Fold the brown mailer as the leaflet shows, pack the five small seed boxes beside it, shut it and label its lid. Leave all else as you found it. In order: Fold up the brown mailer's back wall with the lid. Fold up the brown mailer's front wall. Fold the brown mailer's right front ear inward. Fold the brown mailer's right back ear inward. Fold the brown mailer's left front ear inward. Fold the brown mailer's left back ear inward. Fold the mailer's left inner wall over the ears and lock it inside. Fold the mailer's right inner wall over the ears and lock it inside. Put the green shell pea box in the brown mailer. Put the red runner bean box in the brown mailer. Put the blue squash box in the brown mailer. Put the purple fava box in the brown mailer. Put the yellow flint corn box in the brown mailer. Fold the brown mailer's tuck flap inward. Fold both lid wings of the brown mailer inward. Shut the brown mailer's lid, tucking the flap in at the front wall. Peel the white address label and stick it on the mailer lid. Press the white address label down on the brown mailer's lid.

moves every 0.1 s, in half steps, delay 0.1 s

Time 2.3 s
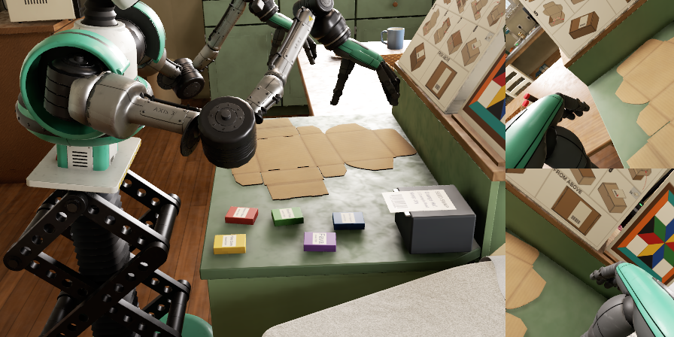C524 R551589536500600499600500500096t515488623i521606624m504606625r487607622l472604602e485582473 L520596643499600500400499500096t515512623i521394624m504394625r487393622l472396602e442609659

hold
Rm500498500
Ri498500500m500481499r500489501l500498501
Ri496500500m500456485r500458494l502476507
Ri495500500m502446462r502437467l506446496
Rm502461457r503452448l507440467
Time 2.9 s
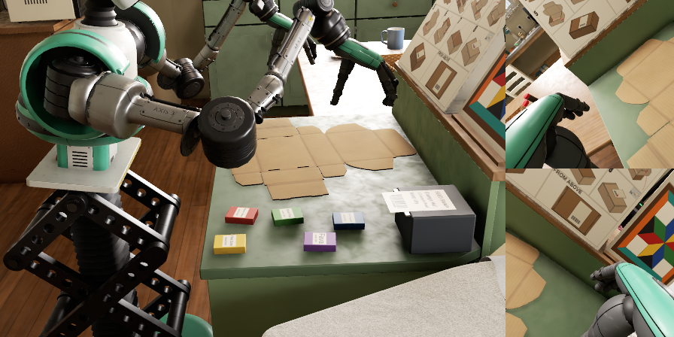C524 R551589536500600499600500500091t515488623i519605624m504582622r487588622l472596606e485582473 L520596643499600500400499500096t515512623i521394624m504394625r487393622l472396602e442609659

Ri498500500m502484471l505464455
Rl501491467
Rm500499494l500501486
Rm500500495r500500498l500501496
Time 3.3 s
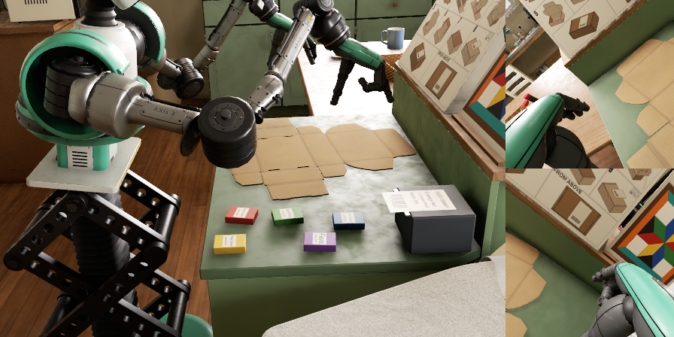C524 R551589536500600499600500500072t515488623i515605624m506543579r490540571l479538565e485582473 L520596643499600500400499500096t515512623i521394624m504394625r487393622l472396602e442609659

Rr500500496l500501497 Lt505497501i501496499m500499500
Lt529479502i504484493m500489498r499496499
Lt552446491i508470481m501475493r497484493l495495497
Lt548419470i511466473m501463484r494474487l489491494
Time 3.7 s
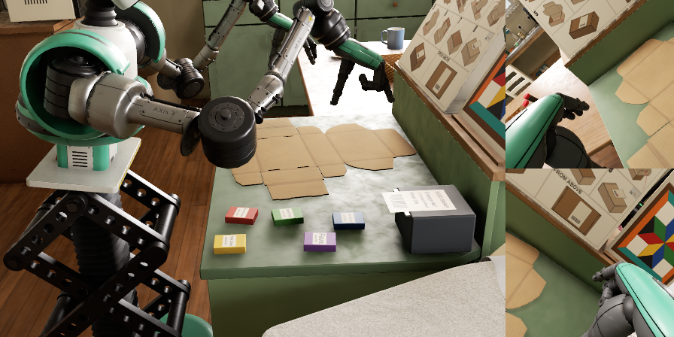C524 R551589536500600499600500500072t515488623i515606624m506543574r490540567l478539560e485582473 L520596643499600500400499500096t526506625i523390622m504390625r487392621l472396602e442609659

Lt525428464i509478480m502468481r492469478l486486487
Lt501456474m501479482r493477479l487487486
Lt494479487i502494493m501488488r496487486l490491489
Lt494491496m500494493
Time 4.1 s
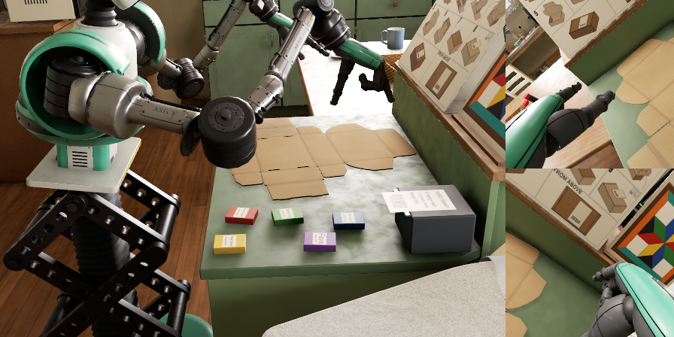C524 R551589536500600499600500500072t515488623i515606624m506543574r490540567l478539560e485582473 L520596643499600500400499500052t574421591i534358598m506349605r479357599l457383591e442609659

Lt497496498l496497495
B498503503
Ll499498497 B493511512
B487522522
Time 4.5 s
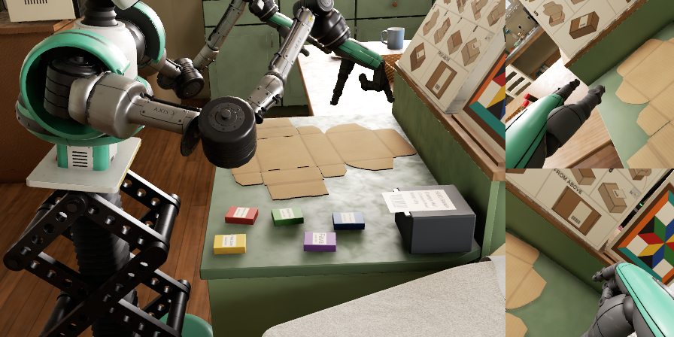C524 R551589536500600500600500500072t515488623i515606624m506543574r490540567l478539560e485582474 L520596644499600500400499500048t569412587i534354593m506343598r477352593l451377583e441609660

B482529529
B479532533
B480531532
B484525525
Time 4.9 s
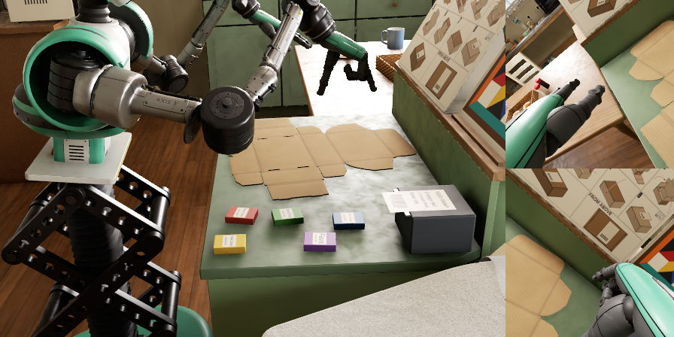C524 R545589559500600499600500508072t515488623i515606624m506543574r490540567l478539560e483582491 L505596664499600499400499492049t569412587i534354593m506343598r477352593l450376582e426609673

B491514515
hold
hold
hold
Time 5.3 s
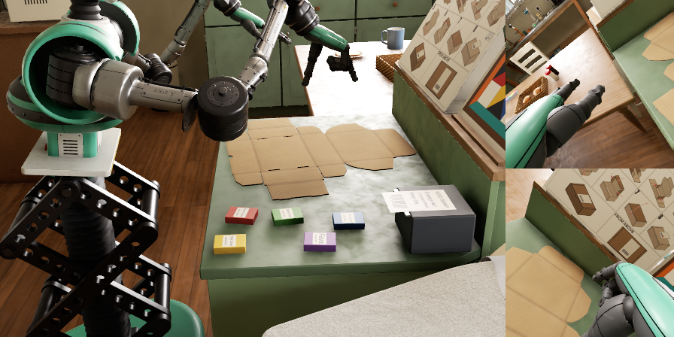C524 R539589573501600499599500513072t515488623i515606624m506543574r490540567l478539560e482582502 L494596676500600499401500487049t569412587i534354593m506343598r477352593l450376582e415609681

hold
hold
hold
R501500498
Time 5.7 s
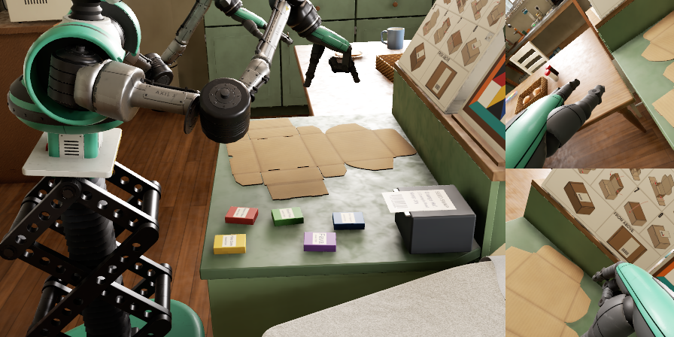C524 R540589573500600499599500513072t515488623i515606624m506543574r490540567l478539560e482582502 L495596675500600499401499487049t569412587i534354593m506343598r477352593l450376582e415609681

hold
hold
hold
R499500502 L499500502
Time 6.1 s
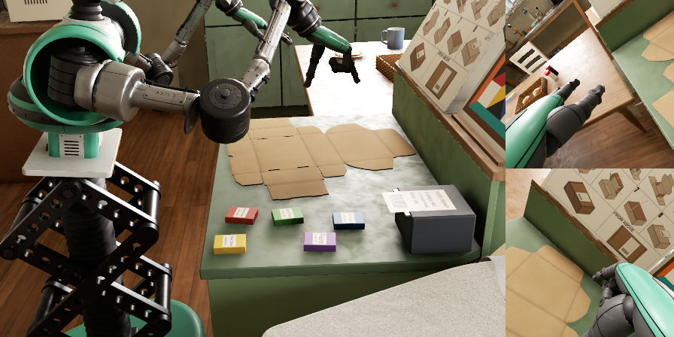C524 R540589572500600499599500513072t515488623i515606624m506543574r490540567l478539560e482582502 L495596675499600500401499487049t569412587i534354593m506343598r477352593l450376582e415609681

R500514500e501532513 L500514500e495506507
R503534499e503570527 L503532499499500502500e492520514
R502550501499500502500e505592532 L503548499e494534517
R504548501e507590533 L502546501e494536517
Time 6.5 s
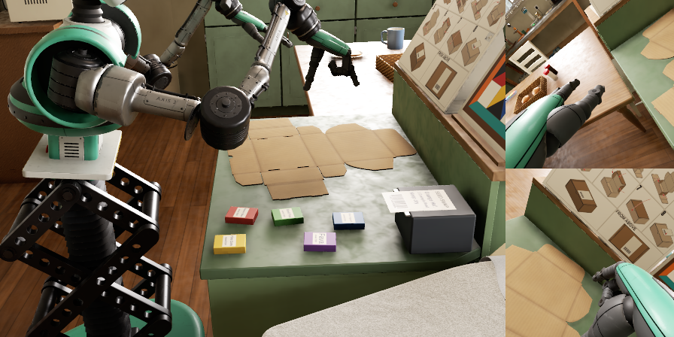C524 R540593572500600500599500513072t515488623i515606624m506543574r490540567l478539560e482589504 L495599675499600499401499487049t569412587i534354593m506343598r477352593l450376582e414611682

R500536500e509582533 L500538500e495534518
R496516499e504560534 L496518500501500498500e495516518
R494500498499500497500e499532525 L494500498e493500512
hold
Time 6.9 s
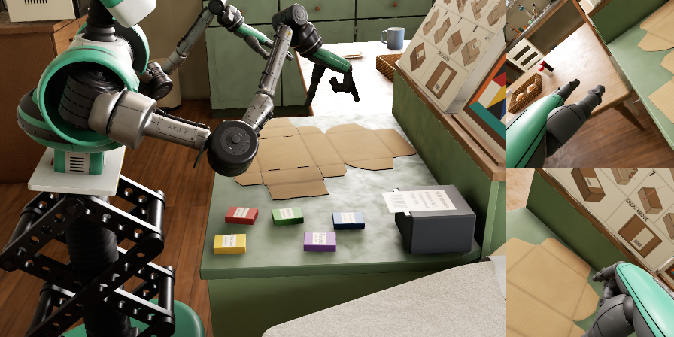C524 R540601572499600500599501513072t515488623i515606624m506543574r490540567l478539560e483606511 L496608675499600499401499487049t569412587i534354593m506343598r477352593l450376582e413617686

R498498499
hold
hold
E495493
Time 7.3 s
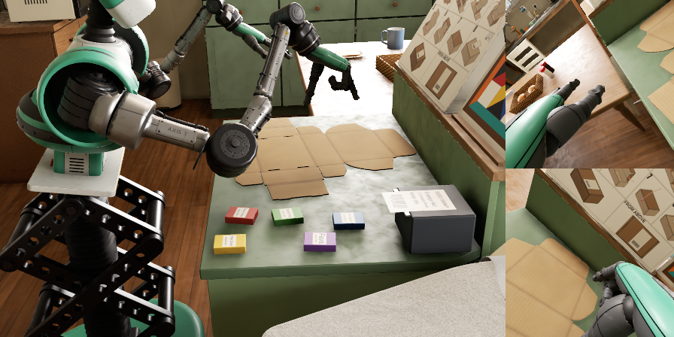C524 R540600572501600499599500513072t515488623i515606624m506543574r490540567l478539560e483607513 L495606675499600500401499487049t569412587i534354593m506343598r477352593l450376582e412616686

E481472
E463444
E450424
E451425
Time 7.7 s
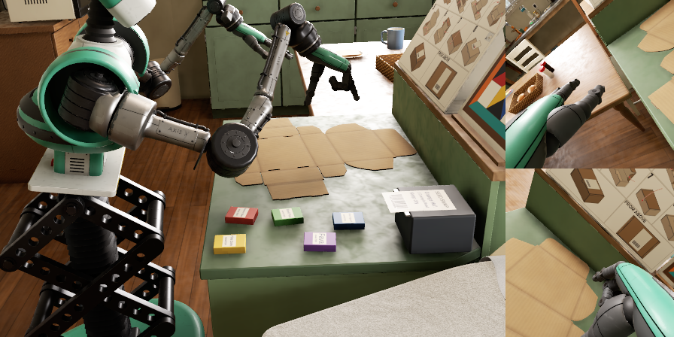C524 R540600572500600499599500513072t515488623i515606624m506543574r490540567l478539560e483607513 L495607675499600500401499487049t569412587i534354593m506343598r477352593l450376582e412616686

E465447
hold
hold
hold
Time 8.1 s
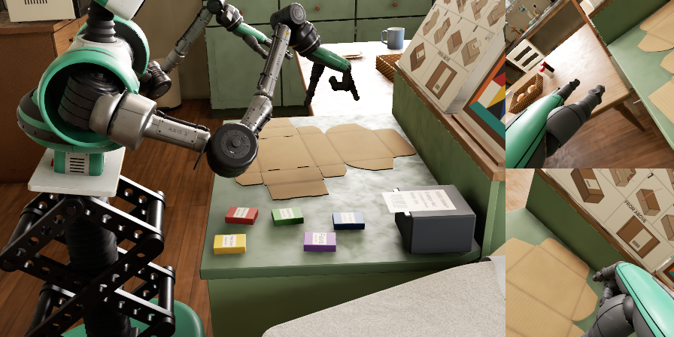C524 R540600572500600499599500513072t515488623i515606624m506543574r490540567l478539560e483607513 L495607675499600500401499487049t569412587i534354593m506343598r477352593l450376582e412616686

hold
hold
hold
R507506493502490498500t500503501i500498501 L522506473500516500500e502478512
R514514488502478498500t500508502i500492502m500500499r500501499l501500499 L545514445502530502500e518468514
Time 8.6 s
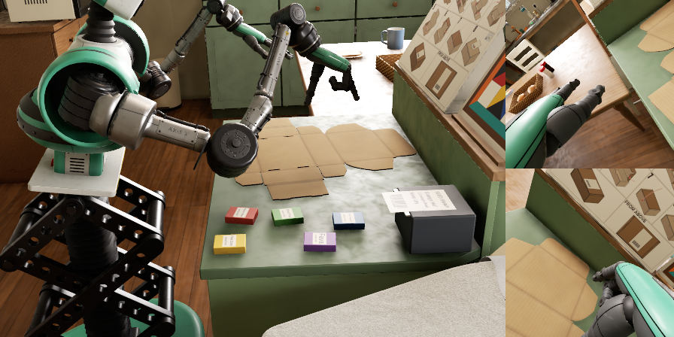C524 R540600572501600499599500513072t515488623i515605624m506543574r490540567l478539560e483607513 L495607674499600499401499488049t569412587i534354593m506343598r477352593l450376582e412616686

R518520482502472498500t500501500i500498500m500500501l501500500 L555518433502536502500
R521520481503472496500t500504500i500497500m500500501 L555516431500538502500
R521522481504474497500t500510502i500495501m500500499r500500499l500500499 L555516431500538502500
R520520483504474497500t500522503i500483502m500500497r500500497l500500497 L555516433500538500500
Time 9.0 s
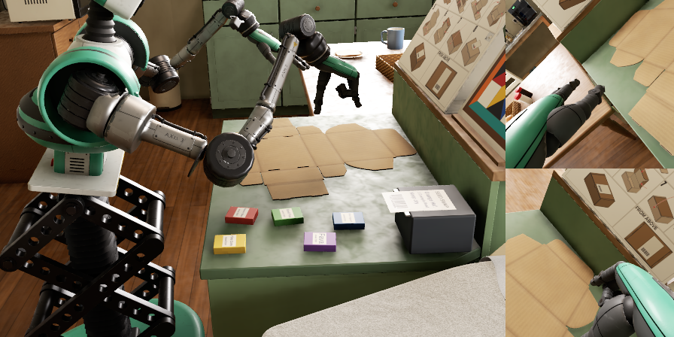C524 R544604569502600501595497532061t515494624i515595627m506543575r490541566l479539559e481609507 L507610661497600501401497514049t569412587i534354593m506343598r477352593l451376582e419612687

R518520482503474496500t500503500i500504498m500501500r500500501l500500501 L555516433500538500500
R518518484503472496500i500508497m500500502l500500502 L555518433500538500500
R518520482503472496500t500493498i500509497m500500502 L555518431502538500500
R520522483504474497500t500500499i500504499r499500500 L555520431502538500500
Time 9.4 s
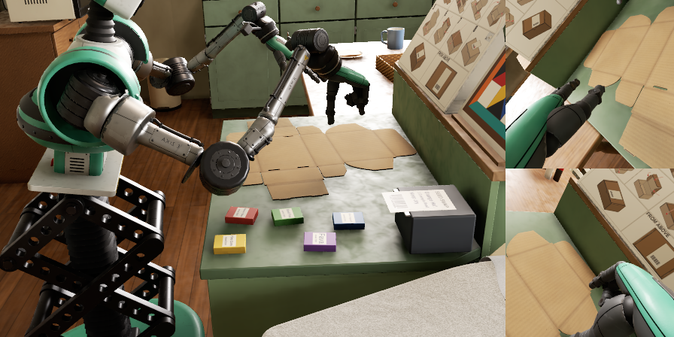C524 R548609566504600504586495550052t515501625i515592627m506544574r490540566l479539560e479612503 L518614647496600503409495540049t569412587i534354593m506343598r477352593l451376582e433613681

R520524483504474497500t500519500i500487501m500500497r500500497l500500498 L555520433500538500500
R518524482503474496500t500503500i500497499m500500499r500499500l500499500 L555524433500536502500
R518526482503474496500t500500496i500496493m500500501r500500501 L555528433502536502500
R518528482503474496500t500501497i500501498m500500501r500500501 L555534433502538500500
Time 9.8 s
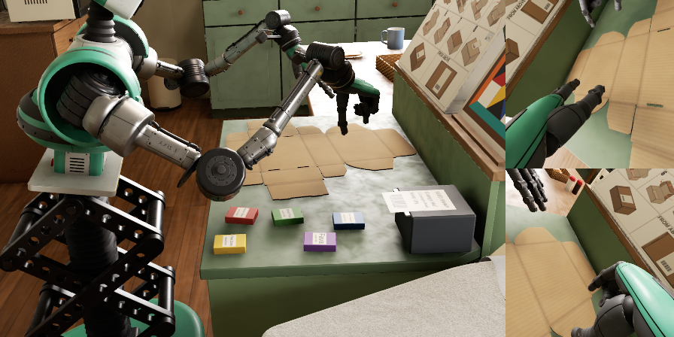C524 R553614562505600506575492566041t515509625i515586626m506544573r490540565l479539559e477613499 L530619633495600505423493563049t569412587i534354593m506343598r477352593l451376582e446612672

R520534483502474498500t501518492i501486501m500500498r500501498l501501498 L555540433500538500500
R520538484502472498500t500500495i500499495m500500501r500501500l500501500 L555546433500538500500
R520542483503472496500t499495495i499501492m500500501r500500501 L555550433500536500500
R518546482503474496500t499494493i499503489 L553550436502534500500
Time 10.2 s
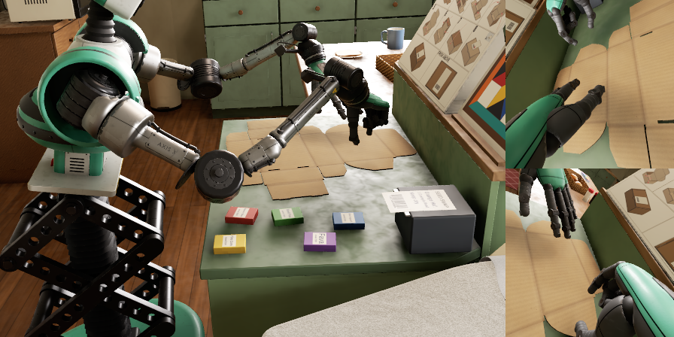C524 R557621559505599509560490580032t516515618i516580621m506543574r490541565l479539559e477614498 L541628619495600507443492582049t569412587i534354593m506343598r477352593l451376582e457610660

R518552482503474496500t500501492i500499493 L533532460502522500500
R518548484504476497500t501504492i501497493 L512510485
R509530491502484498500t500506497i500496500r500500499l501500499
Rt500513497i501489498m500500497r500500497l501500498 L498498502498500498500
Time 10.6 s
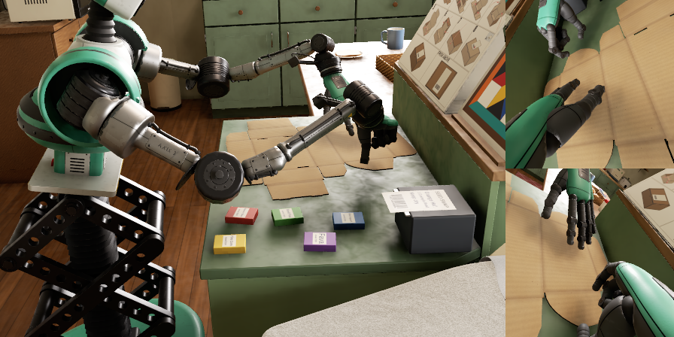C524 R561631556505599513544486589032t516514609i516579610m506544574r490540566l478539560e477615499 L547634612495600508454490588049t569412587i534354593m506343598r477352593l451376582e464606650

Rt500502500i500498499m501500500r500500499l501500500
R500500500t501505499i501494496m500500498r500500499l500500499
Rt501497499i500503498m500500502r500500502l500500501
Rt500495499i500505498
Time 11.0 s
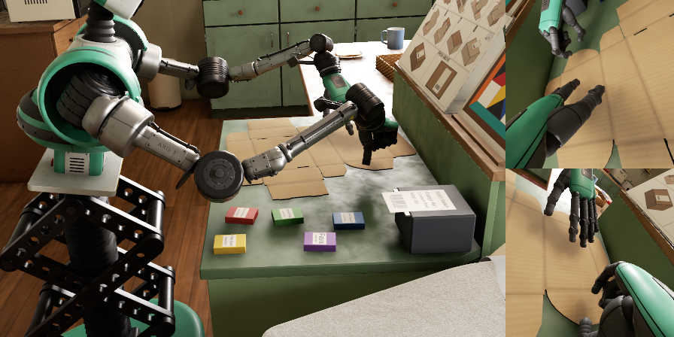C524 R561632556505599512543486589021t516522608i516572609m506544572r490540565l479539558e477614499 L547634612496600508454491589049t569412587i534354593m506343598r477352593l451376582e463607650

Rr500500501
hold
hold
R500498500e503488478
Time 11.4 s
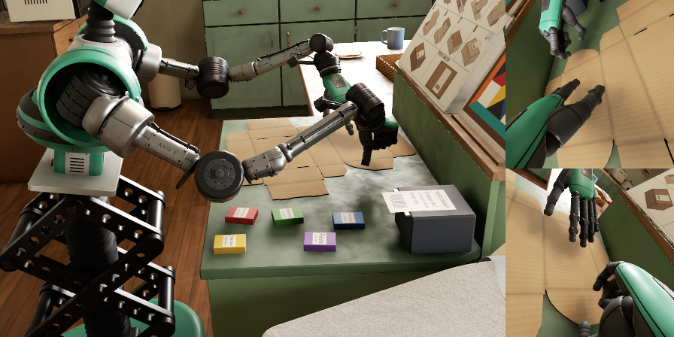C524 R561632556505599512543487589030t516516607i516578607m506544575r490540566l479539559e477614499 L547634612496600508454491589049t569412587i534354593m506343598r477352593l451376582e463607650

Re505474464
Re505468460
Re504468466
Re504468470
